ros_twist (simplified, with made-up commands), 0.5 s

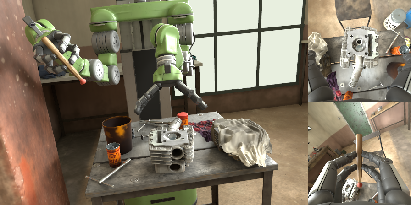R 734 -256 353, 87 42 -26, 25 -83 -50, 7, tips 18 -12 146, 18 11 146, -18 11 145, -18 -12 145. L 659 11 149, 43 -7 -90, -16 -99 0, 126, tips 19 101 127, 18 -102 129, -18 -102 129, -18 102 129. Base. Camera 1329 -97 398, -95 9 -29, 12 99 -9

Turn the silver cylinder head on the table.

right_twist: {linear: {x: 0.001, y: 0.000, z: -0.001}, angular: {x: 0.00, y: 0.00, z: 0.00}}
right_gripper: {position: 0.000}
right_thumb: {thumb_x: 0.000, thumb_y: 0.000, thumb_z: 0.000}
right_index: {index_x: 0.000, index_y: 0.000, index_z: 0.000}
right_middle: {middle_x: 0.000, middle_y: 0.000, middle_z: 0.000}
right_ring: {ring_x: 0.000, ring_y: 0.000, ring_z: 0.000}
left_twist: {linear: {x: 0.031, y: -0.001, z: -0.078}, angular: {x: 0.00, y: 0.00, z: 0.02}}
left_gripper: {position: 0.126}
left_thumb: {thumb_x: 0.000, thumb_y: -0.019, thumb_z: 0.018}
left_index: {index_x: 0.000, index_y: 0.021, index_z: 0.014}
left_middle: {middle_x: 0.000, middle_y: 0.024, middle_z: 0.017}
left_ring: {ring_x: 0.000, ring_y: -0.021, ring_z: 0.014}
cmd_vel: {linear: {x: 0.000, y: 0.000}, angular: {z: 0.000}}
